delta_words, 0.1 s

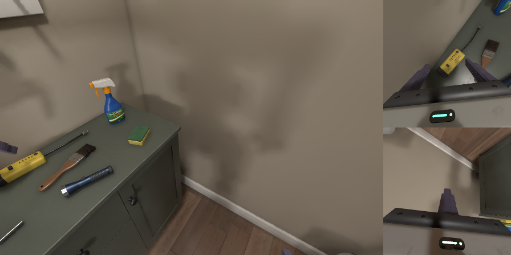R 275 608 147, 8 61 79, -100 0 10, 0. L -633 411 368, -14 86 50, 98 5 18, 116. Base. Head 6 40. Camera 1366, 0 64 76, 100 0 0

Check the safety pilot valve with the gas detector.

R right 0 open 1 L right 1 down 7 near 5 cw 9 tipright 2 B500500500
